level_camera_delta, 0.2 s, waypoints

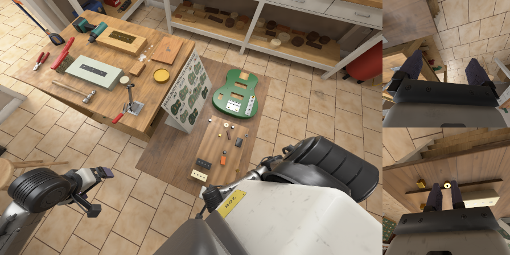R 89 757 -95, 0 100 1, -92 0 39, 22. L -338 493 -31, 0 100 0, -75 0 -66, 94. Base. Camera 807, 0 94 34, 100 0 0

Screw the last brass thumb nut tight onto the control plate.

R500506500 L500500500 B500500500
